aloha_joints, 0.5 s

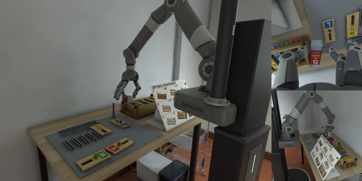R joints -12 30 5 107 -13 52 -79, 550 164 186, -4 4 -100, 14 99 4, 34, tips 0 -30 175, 30 99 175, 0 27 177, -30 95 176. Torso joints 764. Base. Camera -404 749 493, 81 -54 -24, -55 -84 2
[-0.217, 0.529, 0.095, 1.869, -0.231, 0.901, -1.373, 0.22, 0.000, -0.030, 0.175, 0.030, 0.099, 0.175, 0.000, 0.027, 0.177, -0.030, 0.095, 0.176, 0.764, 0.000, 0.000, 0.000]

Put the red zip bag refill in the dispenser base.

[0.016, 0.650, 0.125, 1.694, -0.336, 1.036, -1.852, 0.13, 0.000, -0.010, 0.167, 0.030, 0.099, 0.175, 0.000, -0.004, 0.164, -0.030, 0.095, 0.176, 0.764, 0.000, 0.000, 0.000]
